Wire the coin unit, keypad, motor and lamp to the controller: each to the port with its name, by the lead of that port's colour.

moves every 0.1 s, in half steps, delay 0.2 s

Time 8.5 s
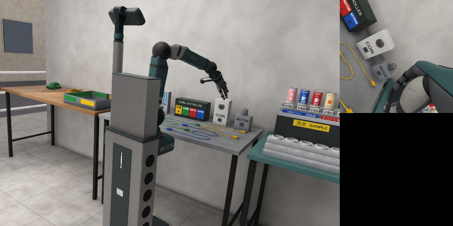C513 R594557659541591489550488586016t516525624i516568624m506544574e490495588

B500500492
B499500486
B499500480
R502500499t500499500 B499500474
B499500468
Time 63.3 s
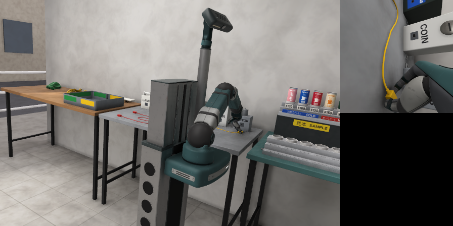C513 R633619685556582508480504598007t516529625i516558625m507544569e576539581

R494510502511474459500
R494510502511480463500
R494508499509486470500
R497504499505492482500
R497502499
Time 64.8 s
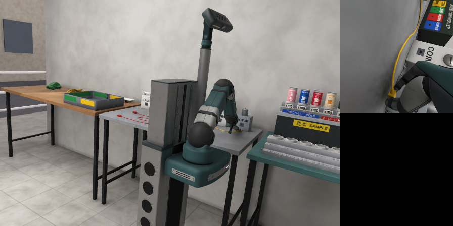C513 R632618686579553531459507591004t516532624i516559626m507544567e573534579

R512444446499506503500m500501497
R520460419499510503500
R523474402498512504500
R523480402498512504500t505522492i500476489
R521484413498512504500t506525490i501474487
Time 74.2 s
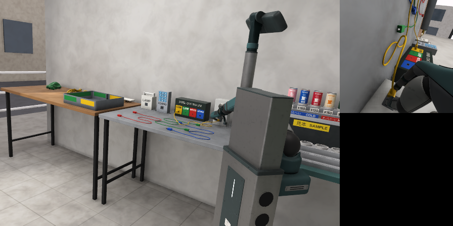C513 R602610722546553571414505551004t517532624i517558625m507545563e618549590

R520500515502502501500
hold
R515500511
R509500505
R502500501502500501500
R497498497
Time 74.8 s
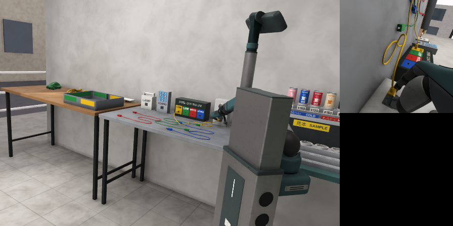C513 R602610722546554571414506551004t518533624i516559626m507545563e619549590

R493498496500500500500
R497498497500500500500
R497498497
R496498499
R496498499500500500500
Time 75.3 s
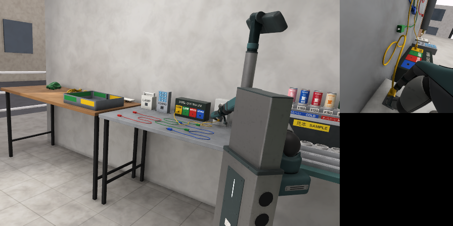C513 R602610722545554571414505551004t517533624i516559626m507545563e618548589

hold
hold
Rt502530486i506469484
R499498497t501515495i503484494
R501496498t500499500i500501500
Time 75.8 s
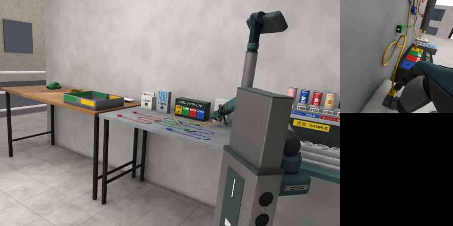C513 R602610722545554571414505551004t517532624i516559626m507545563e618548589

R498490493t500498500i500502500
R492480485t500496500i499504500
R482464467499498502500t499489500i499512499m500499503
R475452449498498506500t498489500i499512499m500500504
R478438427497504516500t498494500i500508500m500497506
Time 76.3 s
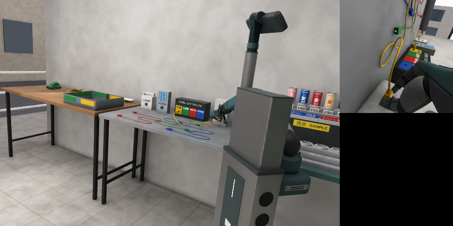C513 R600607720545554572414505550009t517529624i515562626m507545563e618546588

R487428411493512527500t499499500i500502500m500499507
R503420400491520541500t499502500m499500506
R516418394488528551500m499501505
R525416392486532554500m500500502
R527416391486532556500m500500502
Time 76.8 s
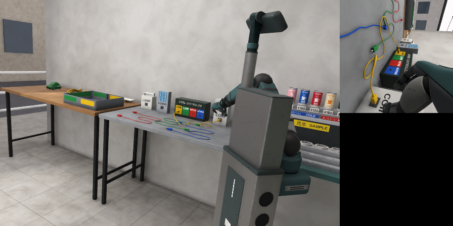C513 R597591699537566565419488558021t515522624i515572625m506543572e619523573

R527416391486534556500
R529416392488534555500
R529416392488534555500
R528420396488534555500
R524432409489528547500
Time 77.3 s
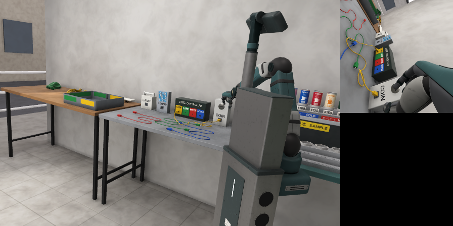C513 R603570670516585550452462579020t515522624i515572625m506543574e626502545

R519448428492522537500
R513470460495514522500
hold
R502500501
hold
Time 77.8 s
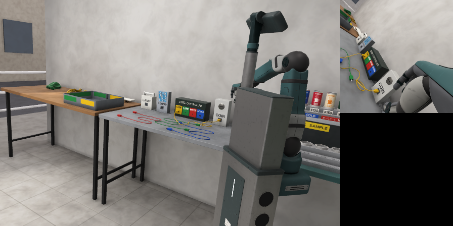C513 R606557652496590543482457588020t515522624i515572625m506543574e631496521

hold
B499500503
B499500507
B499500514
B499500520
B498500525
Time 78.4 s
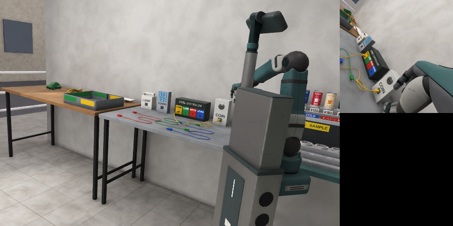C513 R605557652496590543481457588020t515522624i515572625m506543574e630496521

R498500499 B497500530
B497500536
B497500542
B496500547
B495500551
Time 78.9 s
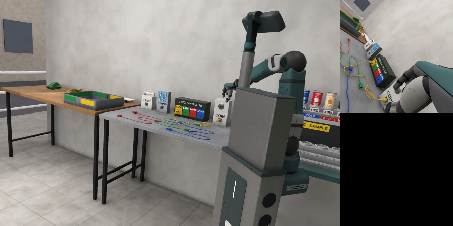C513 R591557650492590542473457586020t515522624i515572625m506543574e628496522

R498498499 B495500556
B495500561
B495500565
R498500499500500500500 B494500569
B494500573
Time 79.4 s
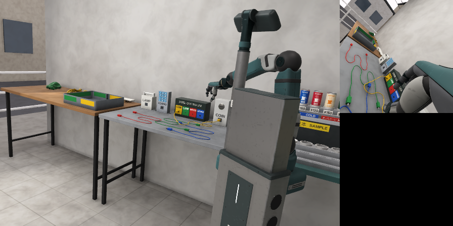C513 R564557642484590540457457580020t515522624i515572625m506543574e624496523

B494500577
B493500580
B493500583
B493500586
B493500589
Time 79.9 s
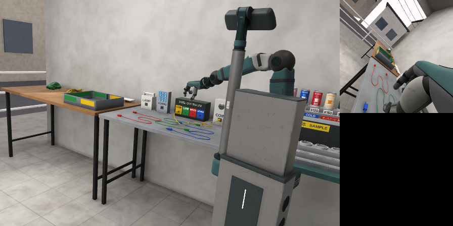C513 R529557623475590535439457566020t515522624i515572625m506543574e617496523

B492500590
B492500592
R499500498 B492500594
B492500594
B492500595
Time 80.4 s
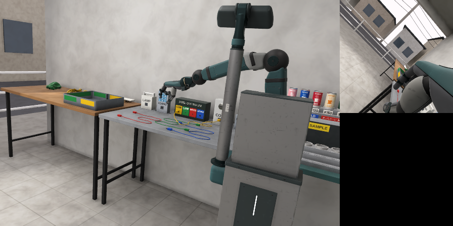C513 R495557589465590526421457545020t515522624i515572625m506543574e609496521

B492500595
B492500595
B492500595
B492500594
B492500592
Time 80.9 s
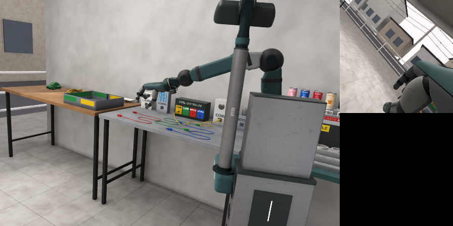C513 R472557544459590513411457517020t515522624i515572625m506543574e602496516

B492500591
B492500589
B493501586
B493501584
B493501581
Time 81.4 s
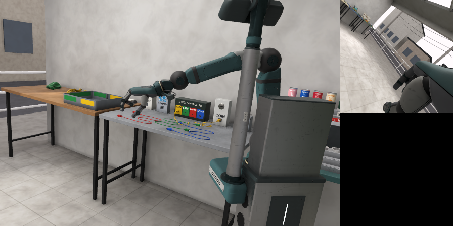C513 R465557495457590500410457488020t515522624i515572625m506543574e598496509

B493501577
B494501574
B494501570
B494501566
B494501561
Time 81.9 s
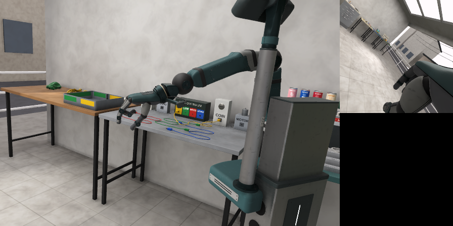C513 R472557453459590488417457464020t515522624i515572625m506543574e595496502

R502498501 B495501557
B495501551
B496501546
R500500500 B496501540
R499500501 B496501535
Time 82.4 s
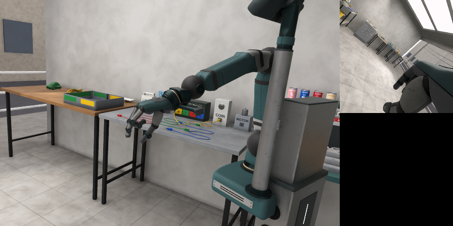C513 R484557423462590480426457448020t515522624i515572625m506543574e595496497

B496501529
B497501524
B498501518
R499500501 B498502512
B499502506
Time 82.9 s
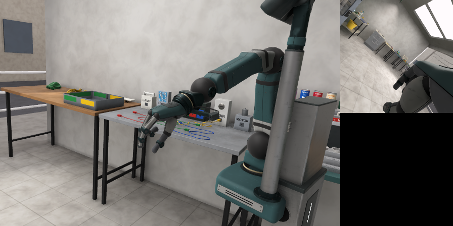C513 R494557408465590476432457440020t515522624i515572625m506543574e595496494

B500502504
B505502509
B511502520
B518502530
R500500500 B523502537
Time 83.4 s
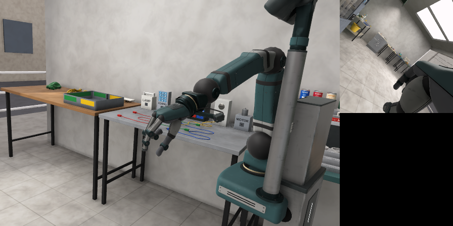C513 R497557403466590474435457437020t515522624i515572625m506543574e595496494

B529502545
B533503554
B537503561
B539503567
R502500499 B542503570
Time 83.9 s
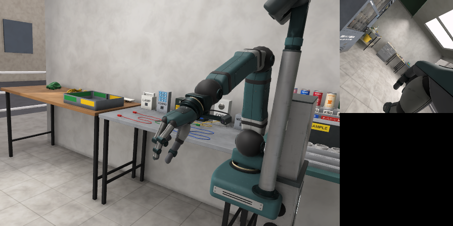C513 R504557391471590468448457426020t515522624i515572625m506543574e584496498

B543503574
B543503575
B541503575
B540503572
B537502567
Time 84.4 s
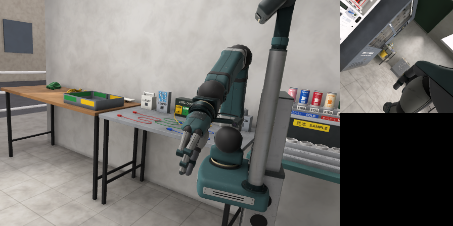C513 R518557377481590461470457415020t515522624i515572625m506543574e565496501

B534502559
R500500500 B529501552
B525501543
B519501533
B513500523
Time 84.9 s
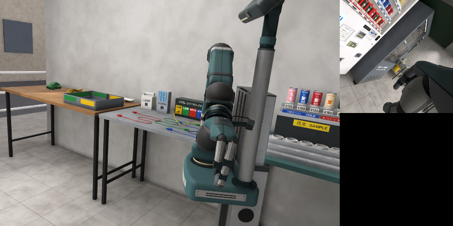C513 R533557368491590458492457410020t515522624i515572625m506543574e548496500

R500500500 B507500512
R500500502
hold
hold
R500498500
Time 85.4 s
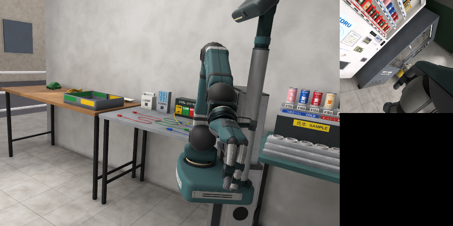C513 R537557366494590457498457410020t515522624i515572625m506543574e542496499

hold
hold
hold
hold
hold
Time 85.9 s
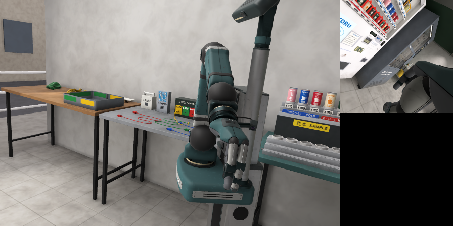C513 R537557366494590457499457410020t515522624i515572625m506543574e542496499

R470502515500508498500
R439506532500516496500
R407510551499524492500
R390512559499530492500
R377514564499534492500
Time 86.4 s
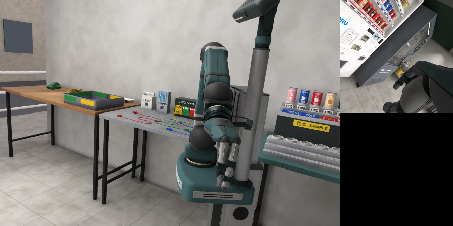C513 R534557367494590458495457410020t515522624i515572625m506543574e542496501

R373514564499534492500
R373514566497536492500
R373514566497536492500
R371512568497538492500
R369514568497538492500
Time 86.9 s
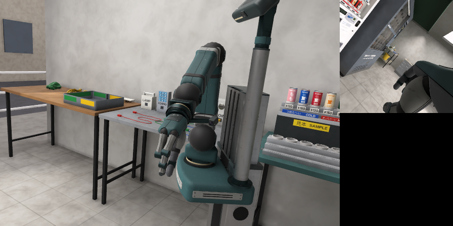C513 R506560382489590458468457416020t515522624i515572625m506543574e543495509

R371514568497538494500
R371514568497536494500
R371514568497536494500
R371514570495536493500
R371514570494536495500
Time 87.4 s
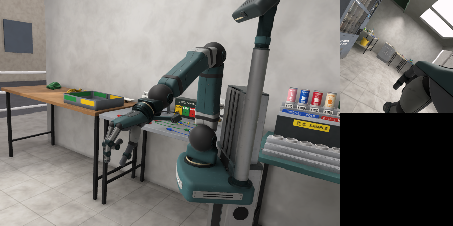C513 R472564400483590459437458434020t515522624i515572625m506543574e543495509

R371512570494534495500
R371514570494534495500
R370514572492534495500
R372514572492532495500
R376514576492532495500
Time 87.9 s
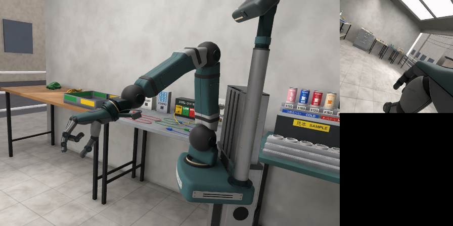C513 R440568416476589461419460458020t515522624i515572625m506543574e536496503

R391516590492532495500
R411516608492532497500
R443514627492532497500
R472514638492532497500
R488514644492532497500
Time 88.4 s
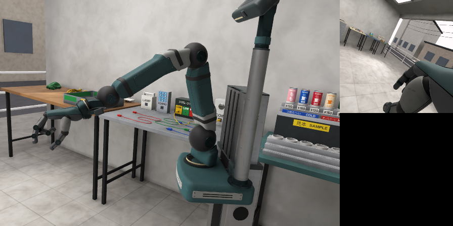C513 R412571437470587462409462485020t515522624i515572625m506543574e524498499

R492512646492532499500
R492514646492534497500
R494514646492534497500
R494514646494534497500
R494514646494534499500
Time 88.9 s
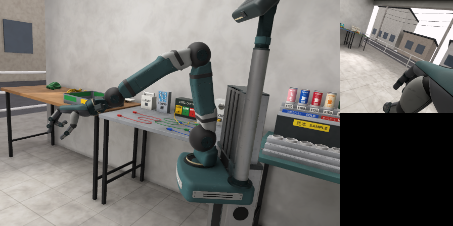C513 R408574467462585465408463511020t515522624i515572625m506543574e529497505

R492514644492534499500
R494514644492536499500
R494514646492534499500
R496514646492534501500
R494514646494534501500
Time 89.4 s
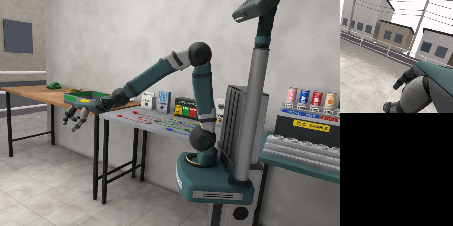C513 R406578506453583472416467543020t515522624i515572625m506543574e529496509

R496514646494534501500
R496514646492534501500
R496514646492532503500
R496514646494532503500
R496514646494530503500
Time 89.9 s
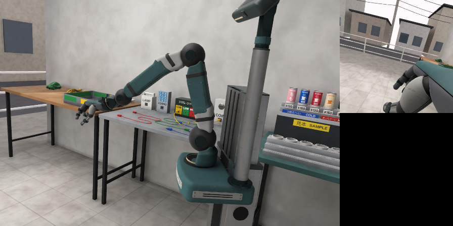C513 R404581541445581480433471568020t515522624i515572625m506543574e523498514

R498514644494530503500
R502514643494528503500
R518514640493528505500
R539514634493530505500
R573514616493530505500
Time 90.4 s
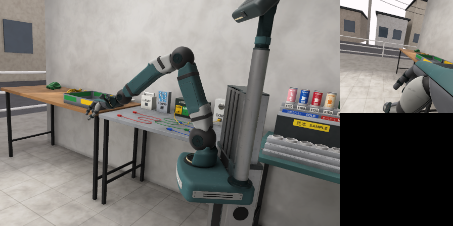C513 R403584577439578490453475585020t515522624i515572625m506543574e514502524

R601514596493530505500
R616512584495530506500
R619512580495530506500
R619512580495530506500
R621514578493532505500
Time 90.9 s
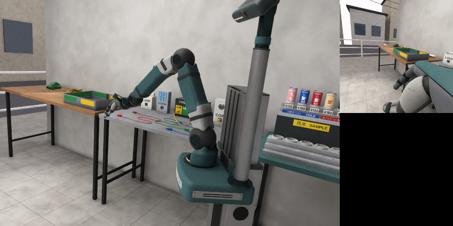C513 R421588604434575502478478595020t515522624i515572625m506543574e517503531

R621514578493532505500
R621514578495532506500
R621512578495532506500
R621514576495532506500
R621514576497532506500
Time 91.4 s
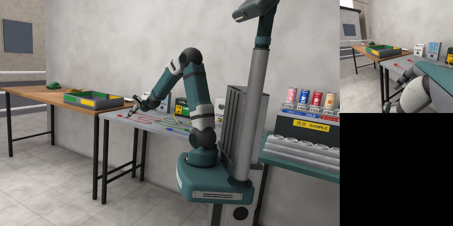C513 R450591624432571516506483598020t515522624i515572625m506543574e525501534

R621514578497532506500
R623514578497532506500
R621512578497532508500
R621514576497532508500
R614512571497528506500
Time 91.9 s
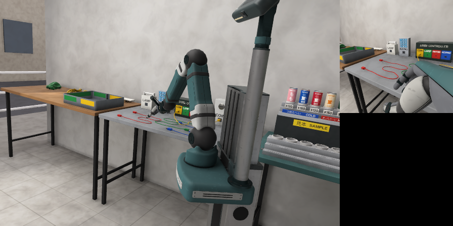C513 R480594643434568532533487594020t515522624i515572625m506543574e530502540

R578508548500518504500
R536502522
R512500503500502500500
R504500500
hold
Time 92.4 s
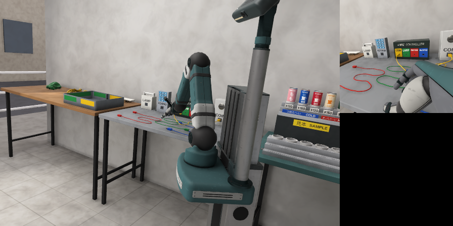C513 R501596657438566543551491586020t515522624i515572625m506543574e534505547

hold
hold
R545504529500510502500
R591510559499522506500
R617514576499528508500
R617514576499526508500
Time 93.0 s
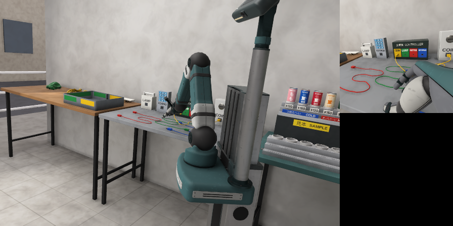C513 R504596659439565545553491584020t515522624i515572625m506543574e535506548

R617512576499526508500
R613518579499524508500
R589532593499518506500
R560546604502512504500
R533550598
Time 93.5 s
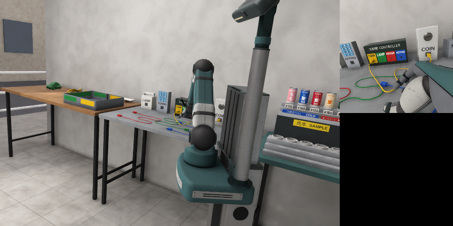C513 R532600679446562557571497571020t515522624i515572625m506543574e542513560

R516542578
R508524545
hold
hold
hold
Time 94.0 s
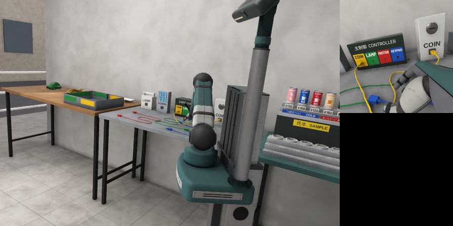C513 R540610700448561560574498567020t515522624i515572625m506543574e545529576

hold
hold
R486506517
R475514534502498504500
R461524550501498506500
R461528552501496506500
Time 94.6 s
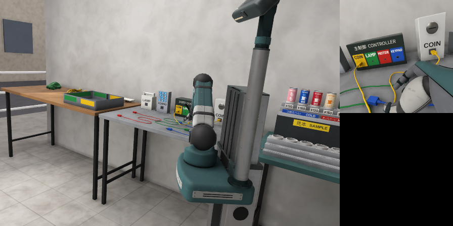C513 R541610700448561560574498567020t515522624i515572625m506543574e545531577

R468530541
R480530524502498502500
R491522513
R495516508
R498510504
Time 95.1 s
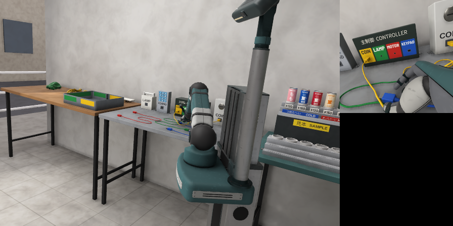C513 R531617712444558559573500569020t515522624i515572625m506543574e542543585

hold
hold
R500502500t499504500i500495500
hold
Rt499504500i500495500
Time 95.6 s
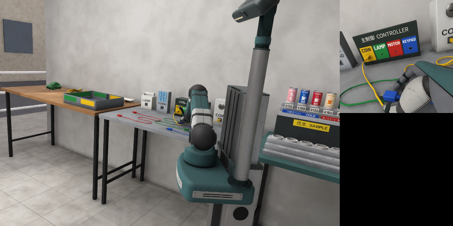C513 R531619713444557560573500569020t516523624i515572625m506543574e542545586

Rt499504500i500495500
Rt499505500i500495500
Ri500495500
Rt499506500i501495500
Rt499506500i501495500
